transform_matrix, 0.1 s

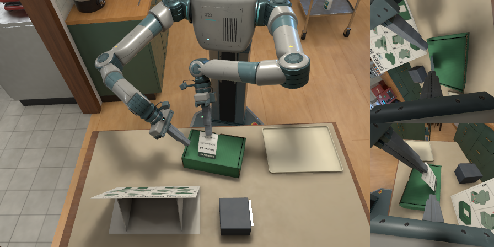R 665 -36 153, 0 65 -76, 100 0 0, 0. L 621 50 190, 56 23 -80, -82 0 -58, 0. Base. Camera 1316 251 1138, -58 -25 -77, -28 96 -10
right matrix: -0.002 1.000 0.001 0.665 0.764 0.001 0.646 -0.036 0.646 0.002 -0.764 0.153; gripper: 0.000
left matrix: 0.129 -0.818 0.561 0.621 -0.973 0.004 0.229 0.050 -0.189 -0.575 -0.796 0.190; gripper: 0.000
base: 0.000 0.000 0.000

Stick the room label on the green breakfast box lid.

right matrix: -0.002 1.000 0.001 0.665 0.764 0.001 0.646 -0.013 0.646 0.002 -0.764 0.145; gripper: 0.001
left matrix: 0.128 -0.818 0.561 0.602 -0.973 0.004 0.229 0.050 -0.190 -0.576 -0.795 0.164
